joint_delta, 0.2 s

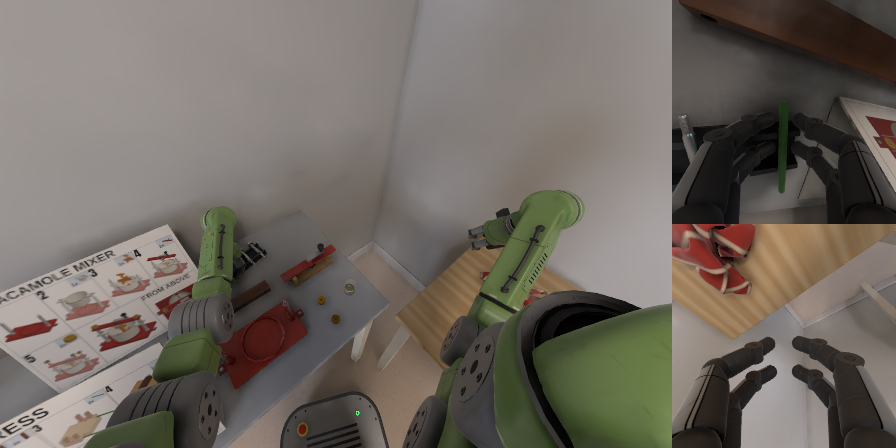R joints 50 -18 83 61 58 -130 -78, 423 -538 222, 38 -18 -91, 21 97 -11, 18, tips 18 -17 146, 18 17 146, -18 17 146, -18 -17 146. L joints 3 30 26 38 34 -128 -11, 597 270 26, -14 19 -97, -59 77 24, 18, tips 18 17 147, 18 -17 147, -18 -17 147, -18 17 147. Torso joints 756. Base. Camera 111 -18 752, 66 -15 -74, -22 -98 0

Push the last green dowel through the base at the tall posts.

R500500500500500500500499t500500500i500500500m500499500r500500500 L500500500500500500500490t500496500i500504500m500504500r500496500 B500500500
